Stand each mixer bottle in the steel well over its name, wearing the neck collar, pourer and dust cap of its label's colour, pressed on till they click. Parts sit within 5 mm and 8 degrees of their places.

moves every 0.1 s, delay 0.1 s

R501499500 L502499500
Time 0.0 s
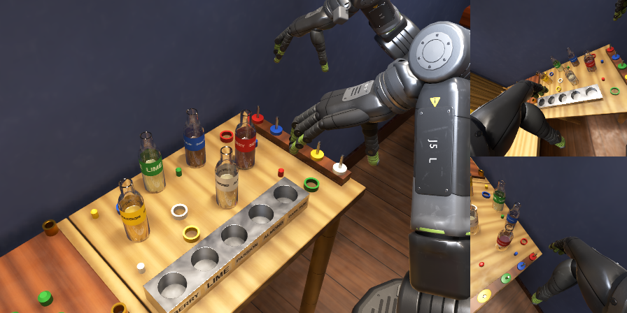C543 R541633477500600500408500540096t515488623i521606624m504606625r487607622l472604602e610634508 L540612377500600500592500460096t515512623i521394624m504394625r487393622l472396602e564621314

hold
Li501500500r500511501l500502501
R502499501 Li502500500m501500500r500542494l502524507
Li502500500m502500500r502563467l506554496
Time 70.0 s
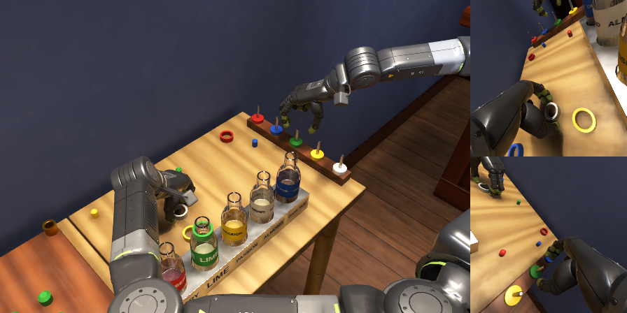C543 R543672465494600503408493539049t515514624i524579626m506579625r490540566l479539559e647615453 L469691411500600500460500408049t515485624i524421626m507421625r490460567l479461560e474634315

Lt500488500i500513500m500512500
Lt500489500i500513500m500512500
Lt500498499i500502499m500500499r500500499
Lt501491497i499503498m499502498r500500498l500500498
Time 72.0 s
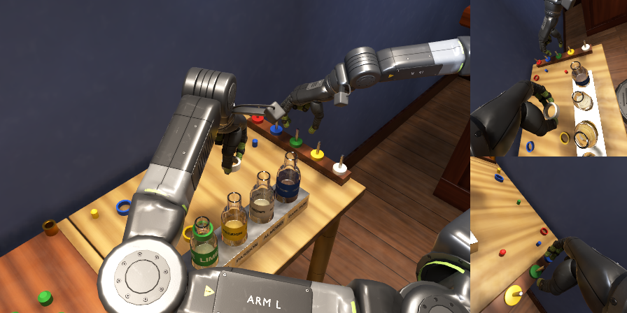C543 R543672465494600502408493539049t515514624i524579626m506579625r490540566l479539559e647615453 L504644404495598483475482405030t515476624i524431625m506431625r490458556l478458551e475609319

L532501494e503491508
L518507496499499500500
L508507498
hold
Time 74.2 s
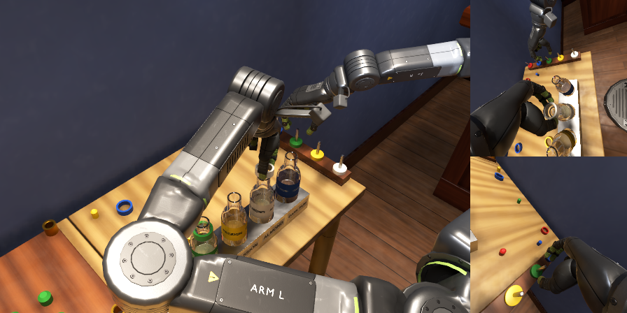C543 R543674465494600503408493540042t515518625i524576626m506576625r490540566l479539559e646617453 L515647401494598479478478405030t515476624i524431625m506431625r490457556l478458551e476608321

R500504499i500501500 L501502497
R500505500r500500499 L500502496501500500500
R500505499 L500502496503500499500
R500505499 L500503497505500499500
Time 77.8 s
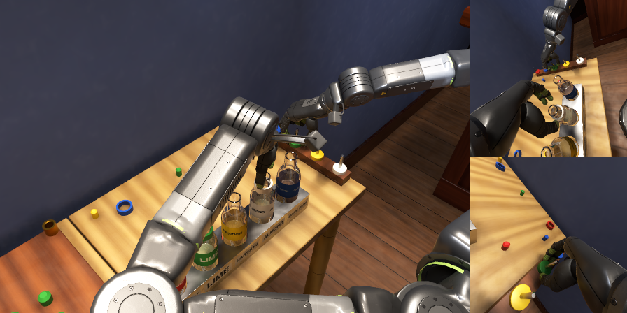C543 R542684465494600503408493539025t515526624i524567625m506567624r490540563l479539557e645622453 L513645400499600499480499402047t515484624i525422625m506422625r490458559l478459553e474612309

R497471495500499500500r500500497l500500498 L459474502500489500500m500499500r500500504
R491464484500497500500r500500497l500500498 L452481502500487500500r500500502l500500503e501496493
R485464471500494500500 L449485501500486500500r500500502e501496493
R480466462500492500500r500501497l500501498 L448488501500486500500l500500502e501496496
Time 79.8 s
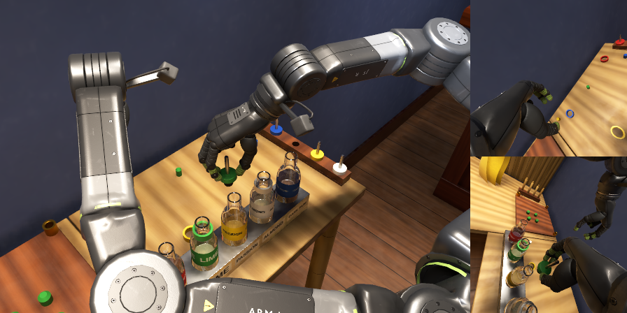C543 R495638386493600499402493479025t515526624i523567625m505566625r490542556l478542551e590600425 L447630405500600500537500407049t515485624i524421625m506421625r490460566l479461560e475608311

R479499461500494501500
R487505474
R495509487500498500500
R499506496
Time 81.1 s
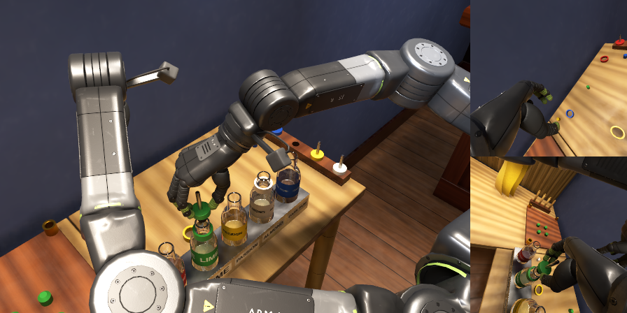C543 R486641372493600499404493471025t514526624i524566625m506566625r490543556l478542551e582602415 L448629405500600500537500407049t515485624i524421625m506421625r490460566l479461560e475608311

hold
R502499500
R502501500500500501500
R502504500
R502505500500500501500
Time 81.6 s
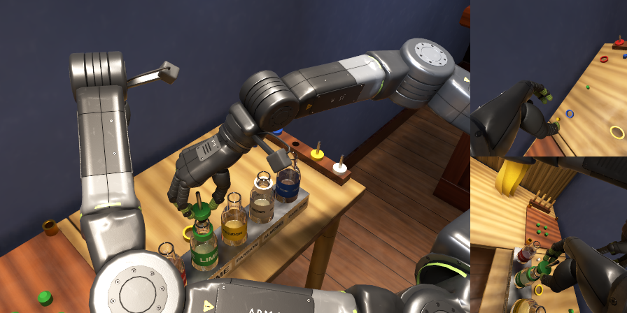C543 R486642372493600499405493471025t514526624i524566625m506566625r490543556l478542551e582603416 L448629405500600500537500407049t515485624i524421625m506421625r490460566l479461560e475608311

R502504500t503523493
R502504500500500501500
R502504500
R502504500
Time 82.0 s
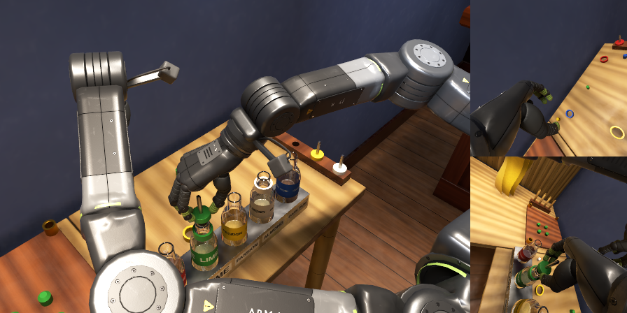C543 R486644372492600499405492471025t515526624i524566625m506566625r490543556l478542551e583604417 L448629405500600500537500407049t515485624i524421625m506421625r490460566l479461560e475608311

R502504500
R502505500
R502504500
R502504499
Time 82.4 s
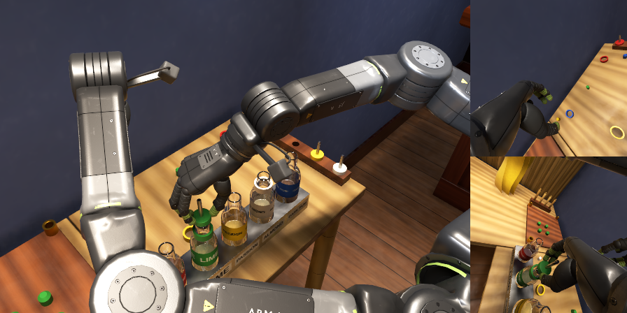C543 R486646372492600499405492471025t515526624i524566625m506566625r490543556l478542551e583605417 L448629405500600500537500407049t515485624i524421625m506421625r490460566l479461560e475608311

R502504499
R502505499
R501505500
R502506500
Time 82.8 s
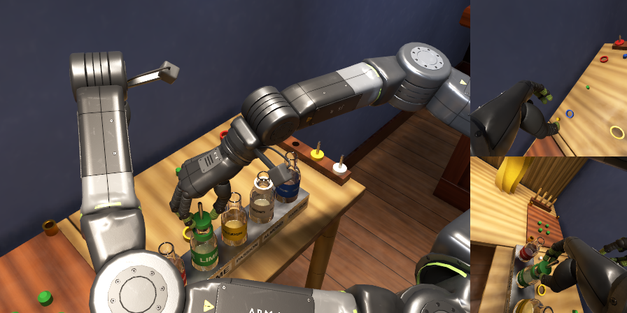C543 R486648372491600499405491471025t515526624i524566625m506566625r490543556l478542551e583606418 L448629405500600500537500407049t515485624i524421625m506421625r490460566l479461560e475608311

R502508500
R501499500500500500500
hold
hold
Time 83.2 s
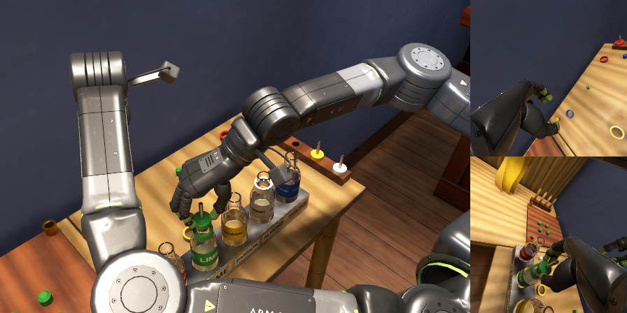C543 R486648372491600498405491471025t515526624i524566625m506566624r490543556l478542551e583606418 L448630405500600500537500407049t515485624i524421625m506421625r490460566l479461560e475608312

hold
hold
hold
Rt503518495i499489497m499492497
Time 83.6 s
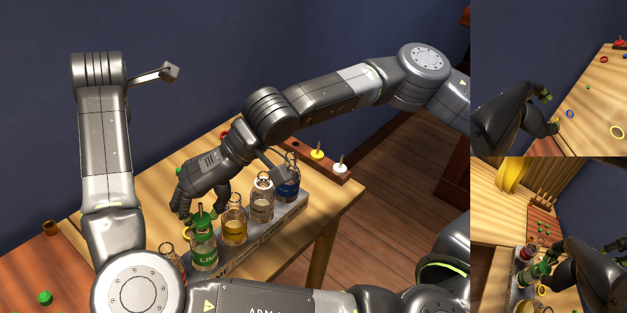C543 R486648372491600499405491471025t515526624i524566625m506566624r490543556l478542551e583606418 L448629405500600500537500407049t515485624i524421625m506421625r490460566l479461560e475608311

R502498500t501507499i500496499m500497499
Rt500499500i500501500m500501500
R502496499t500499500 L502496500
R502485499t500499500i499502500m500502500 L503486501
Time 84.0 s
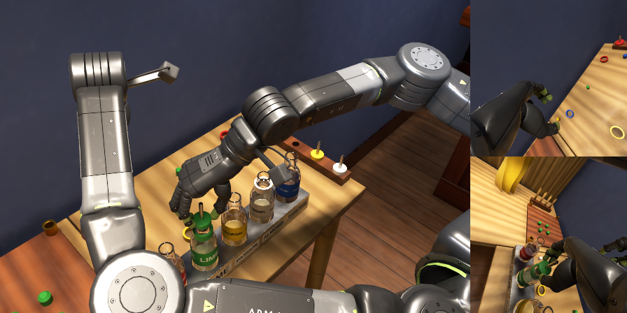C543 R486647372491600499405491471029t515524624i524568626m506568625r490543556l478542551e583606418 L448629405500600500537500407049t515485624i524421625m506421625r490460566l479461560e475608312

R502473500t500498500i499502500m500502500 L505475503
R503464501500501500500t500496500i500506500m500505500r500499501l500499501 L510471511
R507463504t500493500i500508500m500508500r500499502e505476494 L515475521
R518472514500502499500r500498506l500499504e515476507 L521490532
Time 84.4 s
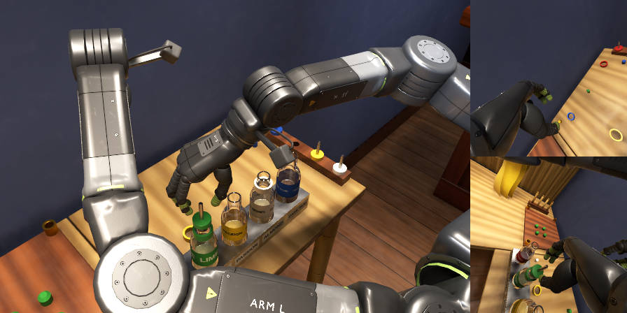C543 R487635372491600499404491472038t515520624i524573626m506573625r490542557l478541551e584599416 L451619409500600500537500407049t515485624i524421625m506421625r490460566l479461560e476603318

R530484526500503499500m500504501r500499504e526482523 L525508538
R539494534500504499500t500499500r500498504l501499506 L527523541
R543499536500505499500r500498503 L526530539
R544502536500506498500r500499503l501499504e538501534 L524533536
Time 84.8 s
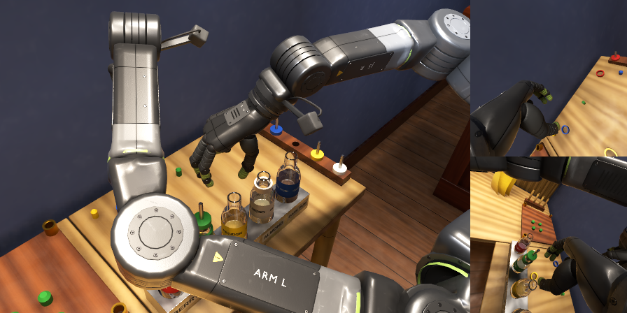C543 R501631385492600499403492477045t515517624i524577626m506577626r490540562l478539557e598593428 L461627425500600500537500407049t515485624i524421625m506421625r490460566l479461560e478604329

R544502535500506498500 L523533534
R543504535500506498500r500500502 L524534534e506510526
R543507536500506498500r500501502 L524534535e508510527
R543510536500507498500 L524533536e510511529
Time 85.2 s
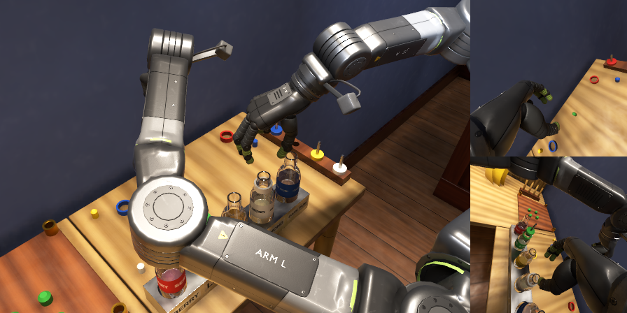C543 R519633400494600500401494486045t515517624i524577626m506577626r490539565l479539559e615594441 L470641440500600500537500407049t515485624i524422625m506421625r490460566l479461560e481608340

R543512536500507498500 L524533536e512514531
R542514535500507498500 L524533535e514514533
R541516534500507498500 L523533535e517515533
R541522533500507498500 L523536535e520517534
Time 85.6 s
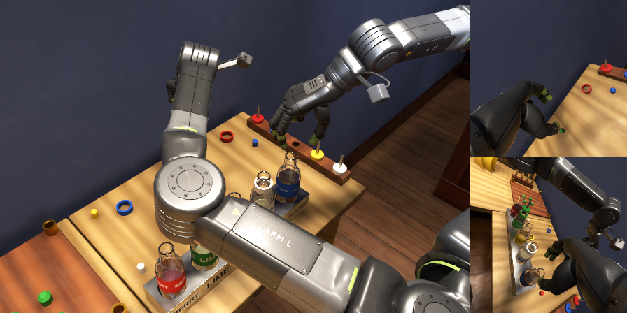C543 R537640415496600500400496497045t515517624i524577626m506577626r490540566l479539559e634598448 L480656455500600500537500407049t515485624i524422625m506421625r490460566l479461560e487614354

R540522534500507498500 L524534536e524516536
R539525533500506498500 L524534535
R538526531500506498500 L523533534
R536530529500506498500 L521533531
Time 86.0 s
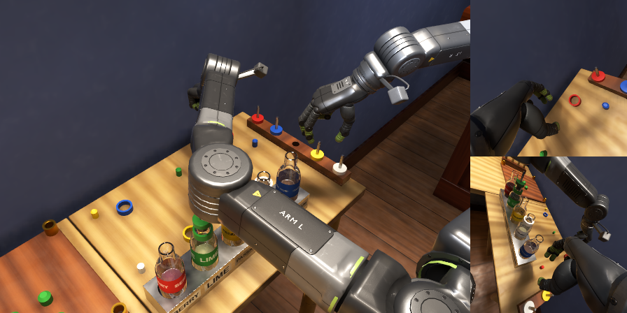C543 R553650428498600500400498506045t515517624i524577626m506577626r490540566l479539559e653605451 L490671470500600500537500407049t515485624i524422625m506421625r490460566l479461560e498621368

R534533528500506498500 L519533528
R528536523500505499500e531516498 L512527518
R522537518501504499500e525513498 L506520508
R513531509e512511499 L500509501
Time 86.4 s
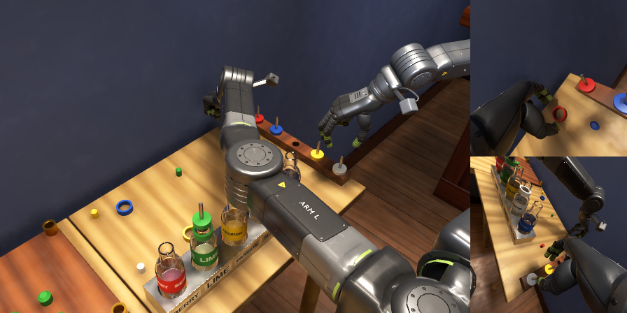C543 R565665439500600500401500513045t515517624i524577626m506577626r490540566l479539559e666612450 L496682479500600500537500407049t515485624i524422625m506421625r490460566l479461560e509628377

R505523503500501499500e503508500
R501512500
hold
L501501498
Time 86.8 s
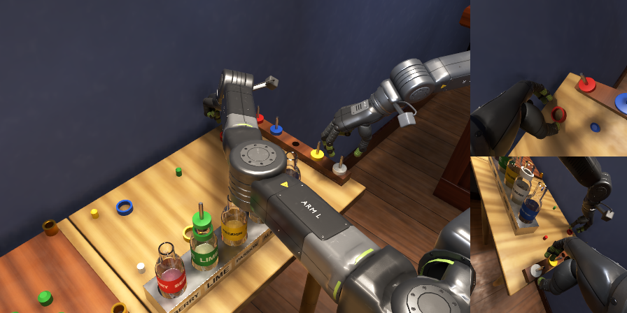C543 R567672440501600499401501514045t515517624i524577626m506577626r490540566l479539559e668615450 L495683479500600500537500407049t515485624i524422625m506421625r490460566l479461560e510629377

hold
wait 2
R498498498 L499498498
R497498497 L498498497
hold
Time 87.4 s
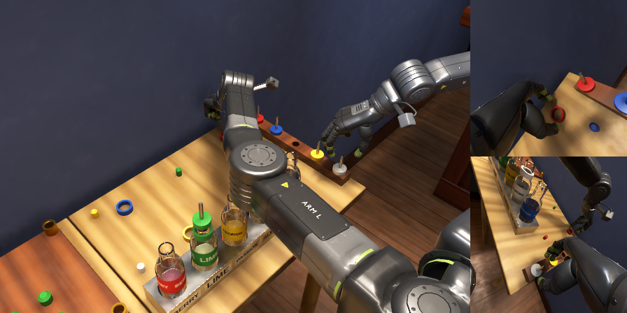C543 R567672440501600500401501514045t515517624i524577626m506577626r490540566l479539559e667614451 L495683479500600500537500407049t515485624i524422625m506421625r490460566l479461560e510629377

hold
hold
L501504498
L500510497
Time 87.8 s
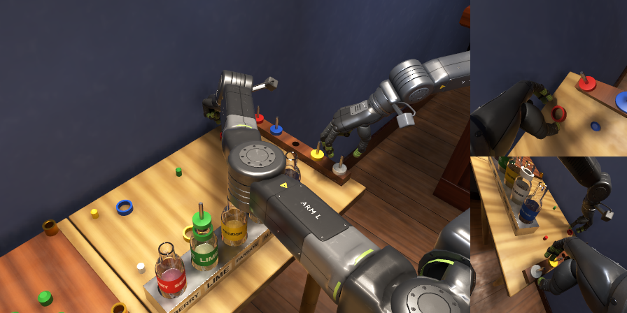C543 R566672440501600500401501514045t515517624i524577626m506577626r490540566l479539559e667614451 L495684478500600500537500407049t515485624i524422625m506421625r490460566l479461560e510629377

L500514497
L499513498500499500500
L500510498
L500507498
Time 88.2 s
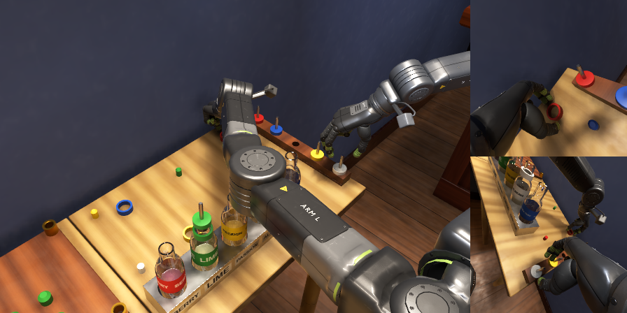C543 R566672440501600500401501514045t515517624i524577626m506577626r490540566l479539559e667614451 L495690478500600500537500407049t515485624i524422625m506421625r490460566l479461560e510632377

L500502498
hold
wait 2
L500499499t500494500i500506500m500505500
L501500499t500489500i500511500m500511500
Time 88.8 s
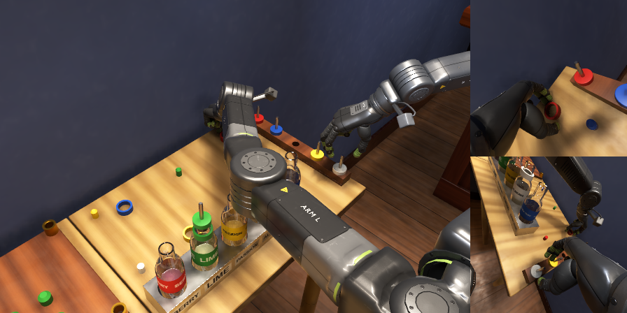C543 R566672440501600500401501514045t515517624i524577626m506577626r490540566l479539559e667614451 L495691478500600500537500407049t515485624i524422625m506421625r490460566l479461560e511632377

Lt500488500i500512500m500512500
Lt500489500i500512500m500512500
Lt501498499i500501499m500499499
Lt501492498i499503499m500501499r500500499l500500499
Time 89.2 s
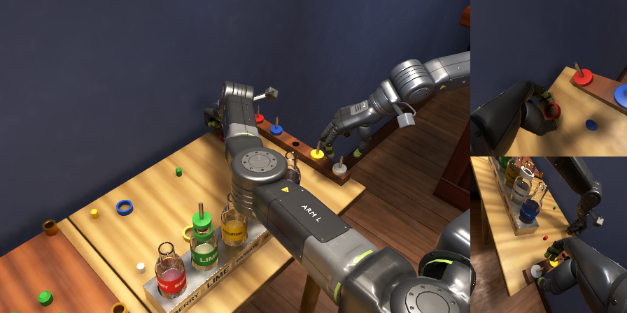C543 R566672440501600500401501514045t515517624i524577626m506577626r490540566l479539559e667614451 L495691478500600500537500407031t514478625i524432626m506432626r490460566l479461560e511633377

Lt502485496i499505498m500503498r500500497l500500497
L500498498t502484496i499507498m500505498l501500497
L499489495t502484496i499509498m500507498r500500497
L498477491i499510498r500500497l501499498
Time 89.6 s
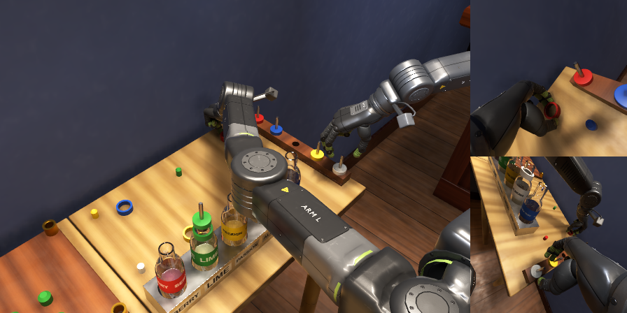C543 R566672440501600500401501514045t515517624i524577626m506577626r490540566l479539559e667614451 L495691478500600500537500407031t515476624i524430625m506431625r490460563l479461557e510632377

L495468477499500499500t501485497l500500498
L493468462t501487497i499509498m500506498r500500497l500500498e458476467
L490469453498499499500t501489498i499508498m500505498r500499497l500500498
L490471450497499499500t501487497m500506498l500499498
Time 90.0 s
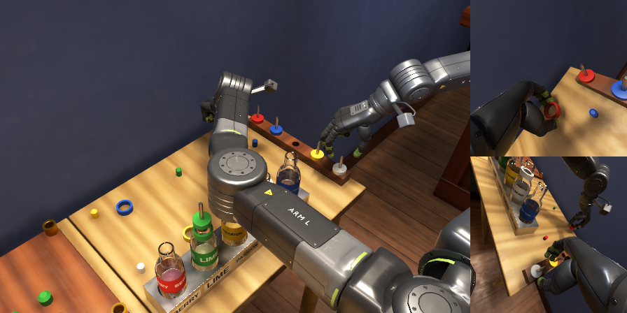C543 R566672440501600500401501514045t515517624i524577626m506577626r490540566l479539559e667615451 L493679468500600499538499407031t515477624i524431626m506432625r490460560l479461554e494623364

L491470451497499498500t501485497i498509498r500499498l500499498
L491471450497499498500t501484496m500506498r500499498l500499498
L491472451497499498500
L490472450497499498500r500499499l500499499e482483460
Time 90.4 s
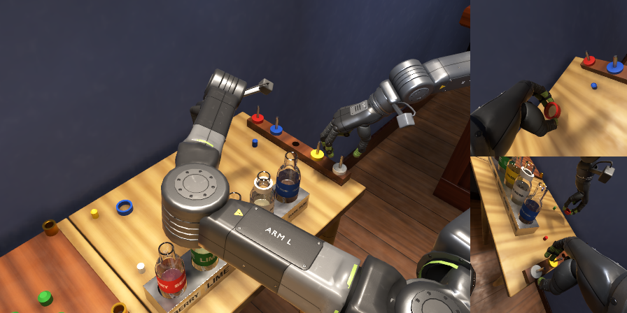C543 R566672440501600500401501514045t515517624i524577626m506577626r490540566l479539559e667615451 L489667448502600496539496408030t515477624i524431626m506432625r490459557l478459552e483616347

L490473449496499498500
L490475449496499498500
L490477449496499499500r499499499
L490479448496499499500
